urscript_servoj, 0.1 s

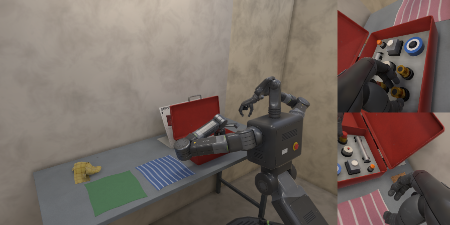R joints 101 70 -64 128 96 -77 22, 394 -212 182, 0 0 -100, 78 62 0, 29, tips 15 25 125, 24 69 125, 6 69 125, -10 40 66, -21 39 59. L joints 74 50 -60 144 67 -81 39, 334 90 62, -1 1 -100, -66 75 1, 27, tips 15 -25 124, 24 -68 125, 6 -68 125, -10 -41 66, -21 -40 59. Torso joints 206. Base. Camera -646 1130 782, 79 -50 -34, -54 -84 -1
servoj([1.7686, 1.2277, -1.1194, 2.2374, 1.6746, -1.3526, 0.3919]) # right
rq_move(178) # right
set_thumb([0.015, 0.025, 0.125]) # right
set_index([0.024, 0.069, 0.125]) # right
set_middle([0.006, 0.069, 0.125]) # right
set_ring([-0.010, 0.040, 0.066]) # right
set_little([-0.021, 0.039, 0.059]) # right
servoj([1.2914, 0.8719, -1.0419, 2.5119, 1.1708, -1.4139, 0.6888]) # left
rq_move(182) # left
set_thumb([0.015, -0.025, 0.124]) # left
set_index([0.024, -0.068, 0.125]) # left
set_middle([0.006, -0.068, 0.125]) # left
set_ring([-0.010, -0.041, 0.066]) # left
set_little([-0.021, -0.040, 0.059]) # left
set_torso([0.206])
set_base([0.000, 0.000, 0.0000])

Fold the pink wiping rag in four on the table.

set_thumb([0.015, 0.024, 0.124]) # right
set_middle([0.006, 0.068, 0.125]) # right
servoj([1.3464, 0.8604, -1.0049, 2.5059, 1.2469, -1.4467, 0.7000]) # left
set_little([-0.021, -0.039, 0.059]) # left
set_base([0.000, 0.000, 0.0001])
